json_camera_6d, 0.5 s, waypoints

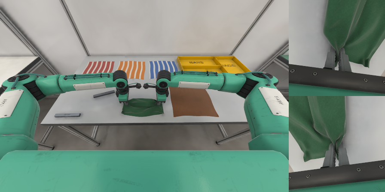R 96 43 650, 0 62 79, -1 -79 62, 8. L -120 43 649, 1 61 79, 1 79 -61, 8. Base. Head 0 52. Camera 1353, 0 -61 -79
{"right": {"position": [0.096, 0.043, 0.650], "rotation": [-1.000, 0.002, -0.007, -0.006, -0.787, 0.617], "gripper": 0.008}, "left": {"position": [-0.120, 0.043, 0.649], "rotation": [1.000, -0.016, 0.001, 0.014, 0.789, -0.614], "gripper": 0.008}, "base": [0.000, 0.000, 0.000], "head": [0.000, 0.906]}

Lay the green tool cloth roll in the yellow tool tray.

{"right": {"position": [0.096, 0.039, 0.645], "rotation": [-1.000, 0.002, -0.006, -0.006, -0.788, 0.615], "gripper": 0.008}, "left": {"position": [-0.118, 0.039, 0.644], "rotation": [1.000, -0.016, 0.002, 0.014, 0.789, -0.614], "gripper": 0.008}, "base": [0.000, 0.000, 0.000], "head": [0.001, 0.906]}
